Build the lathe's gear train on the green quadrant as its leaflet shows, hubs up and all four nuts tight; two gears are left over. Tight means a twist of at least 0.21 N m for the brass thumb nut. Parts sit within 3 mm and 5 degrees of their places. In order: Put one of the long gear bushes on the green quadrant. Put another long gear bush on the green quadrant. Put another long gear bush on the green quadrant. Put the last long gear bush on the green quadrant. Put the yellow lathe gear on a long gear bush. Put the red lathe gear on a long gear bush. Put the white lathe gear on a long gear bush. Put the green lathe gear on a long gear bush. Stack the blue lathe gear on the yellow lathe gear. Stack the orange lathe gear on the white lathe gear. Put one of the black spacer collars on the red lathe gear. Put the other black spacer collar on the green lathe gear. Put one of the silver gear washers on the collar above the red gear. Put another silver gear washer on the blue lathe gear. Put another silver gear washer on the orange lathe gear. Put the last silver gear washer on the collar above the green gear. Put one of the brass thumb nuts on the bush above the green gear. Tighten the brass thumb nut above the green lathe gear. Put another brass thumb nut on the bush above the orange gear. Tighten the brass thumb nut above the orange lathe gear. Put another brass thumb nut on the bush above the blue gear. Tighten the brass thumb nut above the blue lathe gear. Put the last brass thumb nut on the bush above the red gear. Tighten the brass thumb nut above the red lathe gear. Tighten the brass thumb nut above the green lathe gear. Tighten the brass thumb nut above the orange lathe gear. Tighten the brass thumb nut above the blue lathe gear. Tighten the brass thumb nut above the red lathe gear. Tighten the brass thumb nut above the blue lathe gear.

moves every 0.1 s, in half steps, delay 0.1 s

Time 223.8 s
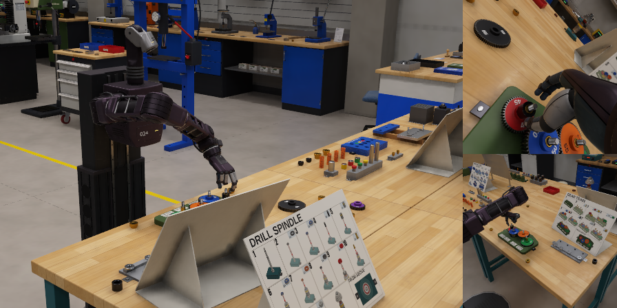C516 R496667747500600500576500435041t513512605i520566605m506566605r492534555l482533550e440591715

R465440438500520502500e449432481
R452466416500526500500e437454469
R449488405500526500500
R447502401500526500500
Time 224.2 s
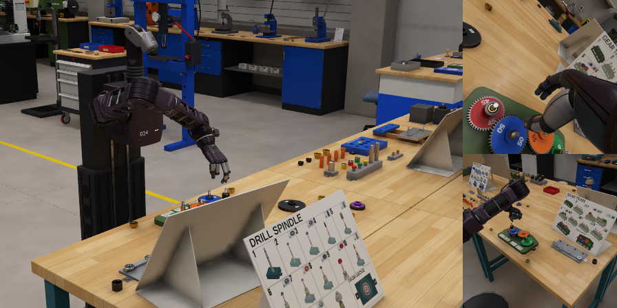C516 R489659734500600500566500425042t513512605i520566605m506566605r492534555l482533550e432582712

R447504401500526500500
R445506403498526502500
R445506403498526502500
R447504403500526500500
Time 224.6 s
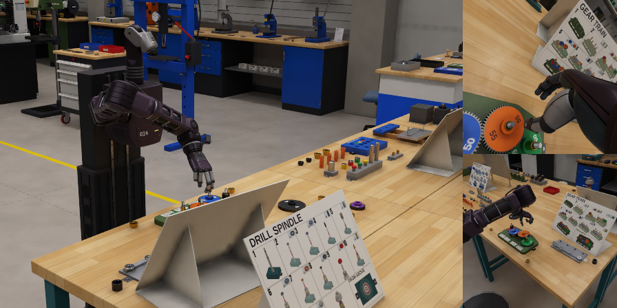C516 R477660713500600500552500414042t513512605i520566605m506566605r492534555l482533550e416583702

R447504401500526500500
R447504401498526500500
R447506401498526502500
R447506401498526502500
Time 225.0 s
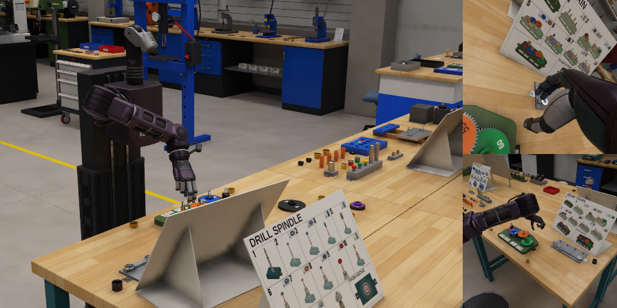C516 R465661690500600500533500406042t513512605i520566605m506566605r492534555l482533550e398587696

R447504403498526500500
R450504409498526500500
R454504420500522500500
R465502438500516500500
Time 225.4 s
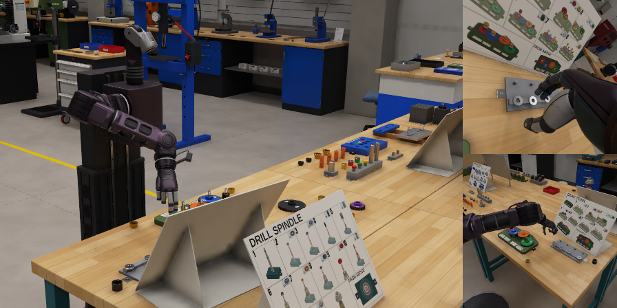C516 R456662673500600500518500402042t513512605i520566605m506566605r492534555l482533550e390590694

R476500457498512500500e478520495
R489500479498508500500
R496500494
hold
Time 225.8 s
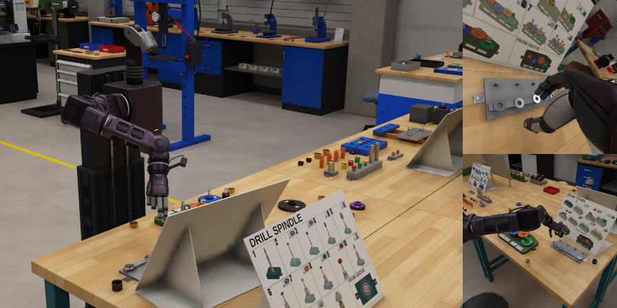C516 R451663665500600500510500401042t513512605i520566605m506566605r492534555l482533550e385593694

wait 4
R502498504
hold
hold
hold
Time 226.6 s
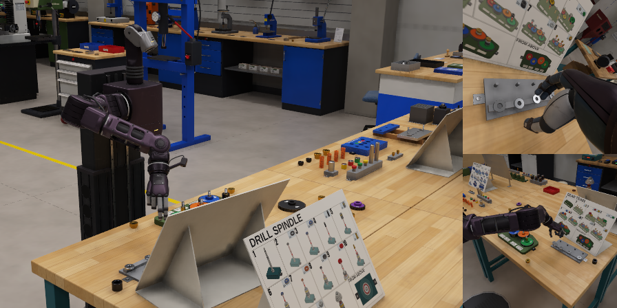C516 R451662665500600500510500401042t513512605i520566605m506566605r492534555l482533550e386593694

B499498501
B497491506
B493480513
B488468521
B485458527
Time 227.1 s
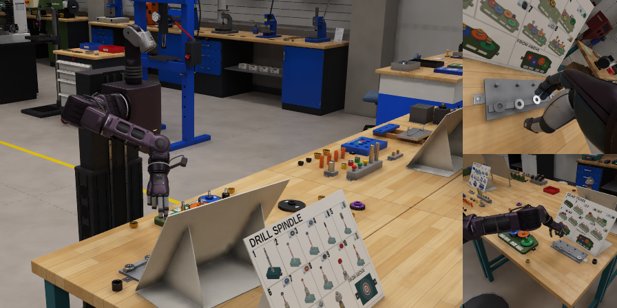C516 R451662664500600500513500401042t513512605i520566605m506566605r492534555l482533550e383593689

B483451532
B481445536
B479442539
B479442539
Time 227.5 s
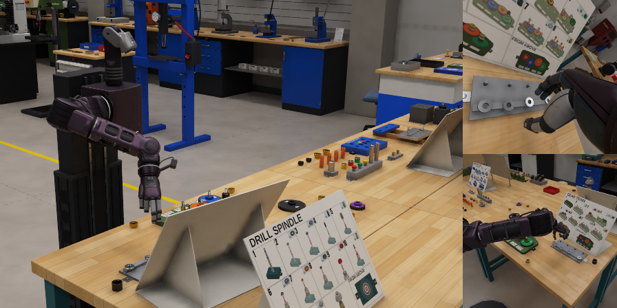C516 R446662658500600500521500402042t513512605i520566605m506566605r492534555l482533550e377593679

R500498504 B480443538
B482447534
B484454530
B487463525
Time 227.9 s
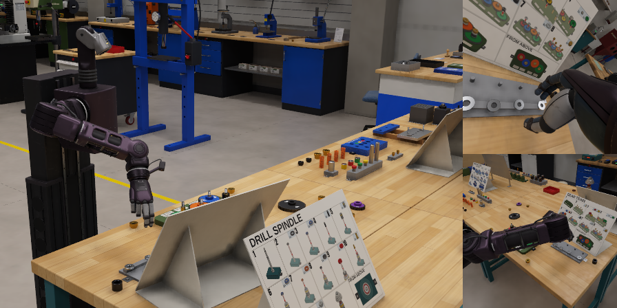C516 R441662650500600500531500405042t513512605i520566605m506566605r492534555l482533550e371593664

B490473518
B494484510
hold
hold
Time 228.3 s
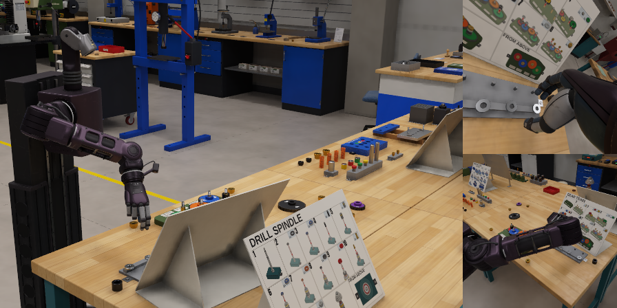C516 R439662646500600500537500407042t513512605i520566605m506566605r492534555l482533550e368593656

hold
hold
hold
hold
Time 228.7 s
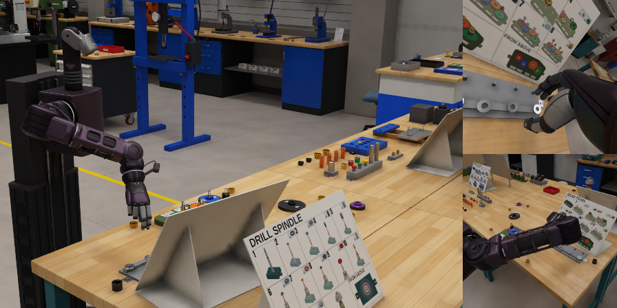C516 R439662646500600500537500407042t513512605i520566605m506566605r492534555l482533550e368593656

hold
hold
R495500486500504500500
R490502465500508500500
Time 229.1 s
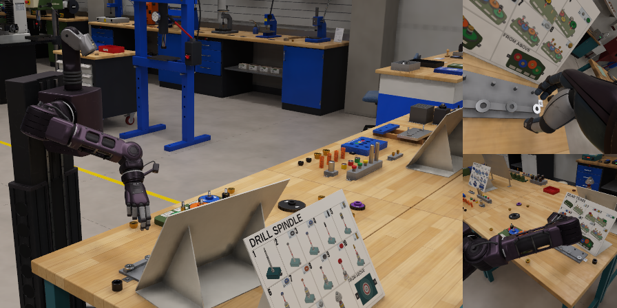C516 R439662646500600500537500407042t513512605i520566605m506566605r492534555l482533550e368593656

R483506441500512500500e478522491
R478508423500516500500e480526491
R473510405498520500500e480528491
R473512399498520500500e486528493
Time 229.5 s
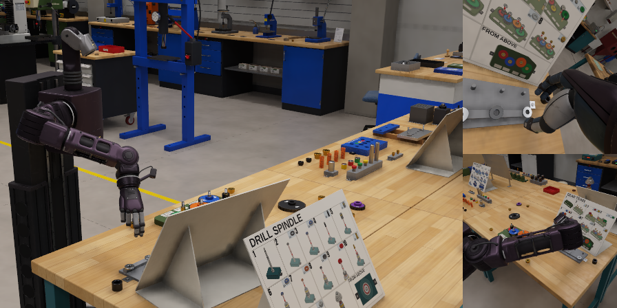C516 R436664635500600501529501404042t513512605i520566605m506566605r492534555l482533550e365596655

R473518399498522500500e496530496
R473528403498522500500
R478544419498520500500
R485556443498518500500
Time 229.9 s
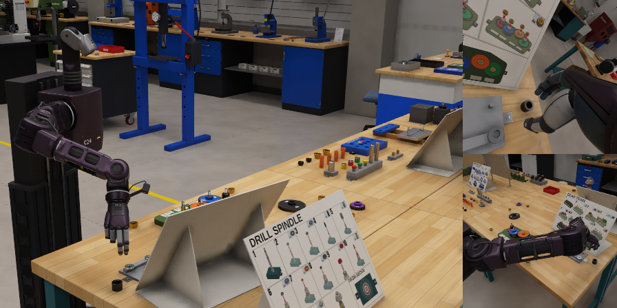C516 R430668614500600501514501401042t513512605i520566605m506566605r492534555l482533550e364602654

R493554470498514500500
R498542490e514532503
R498524500
hold
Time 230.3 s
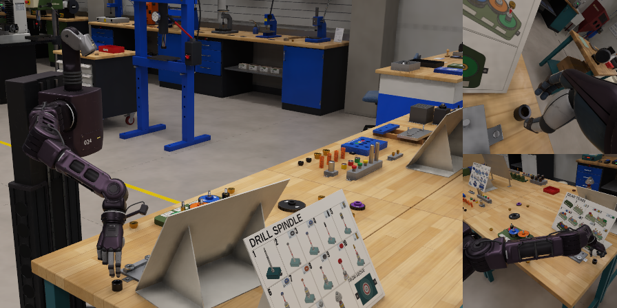C516 R428678605499600500505500400042t513512605i520566605m506566605r492534555l482533550e369608655

hold
hold
R500512504500502498500t500502500m500499500e506502502
R500528504t500507499i500498500m499497499e510506504
